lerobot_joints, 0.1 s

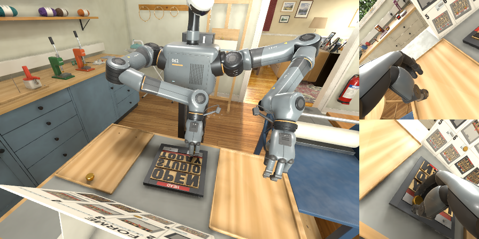R joints 86 26 -93 115 52 -81 112, 432 127 47, -14 0 -99, 99 6 -14, 19, tips 16 29 123, 25 65 124, 6 64 124, -14 43 56. L joints 44 113 -64 129 63 -34 52, 513 387 114, 0 0 -100, -100 1 0, 39, tips 16 -18 124, 26 -74 125, 6 -74 125, -13 -40 66. Torso joints 659. Base. Camera 945 201 538, -80 -23 -55, -29 96 2
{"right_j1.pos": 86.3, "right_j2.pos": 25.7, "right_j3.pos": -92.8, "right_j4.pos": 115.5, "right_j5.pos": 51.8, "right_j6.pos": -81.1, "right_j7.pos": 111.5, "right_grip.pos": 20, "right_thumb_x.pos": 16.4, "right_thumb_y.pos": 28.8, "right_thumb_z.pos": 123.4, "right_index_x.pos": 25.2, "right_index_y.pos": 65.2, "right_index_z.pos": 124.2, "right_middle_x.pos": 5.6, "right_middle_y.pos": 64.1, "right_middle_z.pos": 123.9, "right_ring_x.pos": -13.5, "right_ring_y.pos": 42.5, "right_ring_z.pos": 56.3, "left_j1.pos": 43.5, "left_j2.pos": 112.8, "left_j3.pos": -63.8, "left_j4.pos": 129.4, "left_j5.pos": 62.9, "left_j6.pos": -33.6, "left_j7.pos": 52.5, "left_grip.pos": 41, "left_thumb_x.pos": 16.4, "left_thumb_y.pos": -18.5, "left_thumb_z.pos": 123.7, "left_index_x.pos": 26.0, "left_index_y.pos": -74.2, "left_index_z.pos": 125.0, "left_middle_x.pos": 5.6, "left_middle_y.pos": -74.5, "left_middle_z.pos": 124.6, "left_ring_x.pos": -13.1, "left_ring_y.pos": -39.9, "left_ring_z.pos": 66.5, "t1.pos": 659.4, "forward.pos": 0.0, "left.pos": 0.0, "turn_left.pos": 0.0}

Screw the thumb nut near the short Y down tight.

{"right_j1.pos": 86.1, "right_j2.pos": 20.6, "right_j3.pos": -90.4, "right_j4.pos": 111.3, "right_j5.pos": 57.3, "right_j6.pos": -91.9, "right_j7.pos": 127.1, "right_grip.pos": 5, "right_thumb_x.pos": 17.8, "right_thumb_y.pos": 41.6, "right_thumb_z.pos": 120.3, "right_index_x.pos": 24.1, "right_index_y.pos": 58.8, "right_index_z.pos": 122.4, "right_middle_x.pos": 5.6, "right_middle_y.pos": 59.9, "right_middle_z.pos": 122.5, "right_ring_x.pos": -13.3, "right_ring_y.pos": 41.7, "right_ring_z.pos": 56.8, "left_j1.pos": 43.7, "left_j2.pos": 112.8, "left_j3.pos": -63.6, "left_j4.pos": 129.5, "left_j5.pos": 63.2, "left_j6.pos": -33.9, "left_j7.pos": 52.3, "left_grip.pos": 41, "left_thumb_x.pos": 16.5, "left_thumb_y.pos": -18.6, "left_thumb_z.pos": 123.7, "left_index_x.pos": 25.7, "left_index_y.pos": -73.9, "left_index_z.pos": 125.0, "left_middle_x.pos": 5.6, "left_middle_y.pos": -74.3, "left_middle_z.pos": 124.6, "left_ring_x.pos": -13.3, "left_ring_y.pos": -39.9, "left_ring_z.pos": 66.1, "t1.pos": 657.7, "forward.pos": 0.0, "left.pos": 0.0, "turn_left.pos": 0.0}
